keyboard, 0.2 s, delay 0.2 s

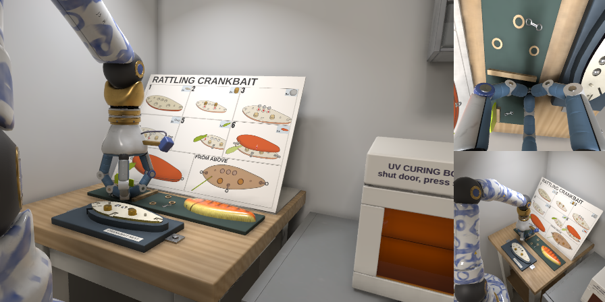R -194 218 644, 0 100 -1, -74 0 -68, 8, tips 0 -12 132, 10 6 132, -10 6 132. Camera 229, 1 18 98, 100 -4 0

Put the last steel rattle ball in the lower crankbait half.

> f2 z4
